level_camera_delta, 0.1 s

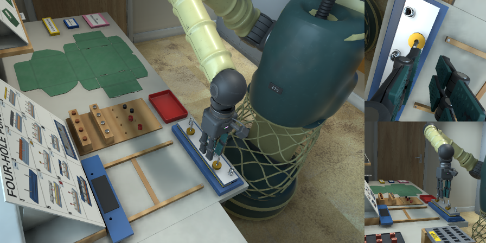R 154 626 525, 0 100 0, -81 0 -59, 24. Base. Camera 756, 8 70 71, 99 -11 0

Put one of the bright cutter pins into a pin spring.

R449503515500499501500 B500500500
